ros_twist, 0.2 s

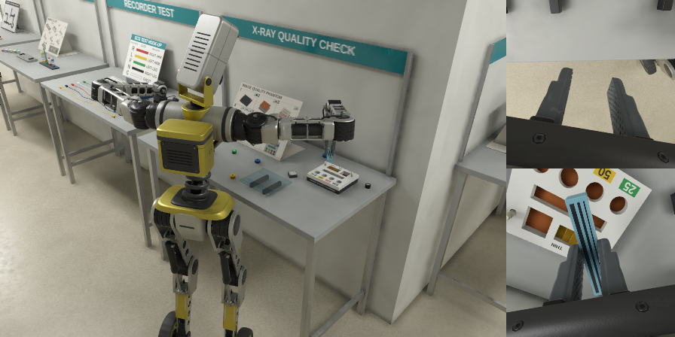R 389 -458 133, 0 0 -100, -21 98 0, 17. L 440 355 115, 0 0 -100, -69 -72 0, 38. Base. Camera -1293 -584 984, 84 23 -49, 27 -96 0

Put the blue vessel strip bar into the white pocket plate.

right_twist: {linear: {x: -0.047, y: -0.073, z: -0.080}, angular: {x: 0.00, y: 0.04, z: 1.72}}
right_gripper: {position: 0.000}
left_twist: {linear: {x: 0.000, y: 0.000, z: 0.000}, angular: {x: 0.00, y: 0.00, z: 0.00}}
left_gripper: {position: 0.038}
cmd_vel: {linear: {x: 0.000, y: 0.000}, angular: {z: 0.00}}
